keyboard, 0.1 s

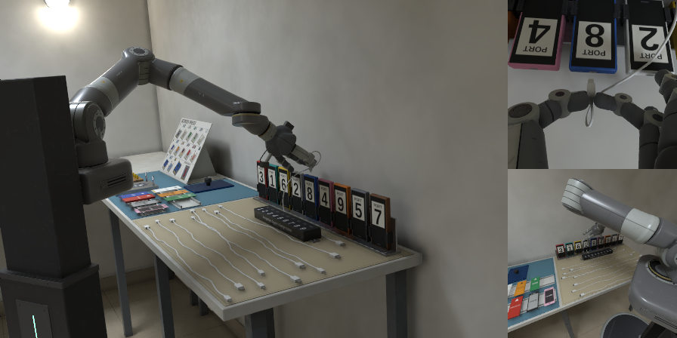R 152 344 1750, 67 66 34, -45 0 89, 4, tips 0 -16 158, 30 93 177, 0 12 161, -30 93 177. Base. Camera 537, -1 19 98, 100 7 0

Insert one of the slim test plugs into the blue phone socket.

> x4
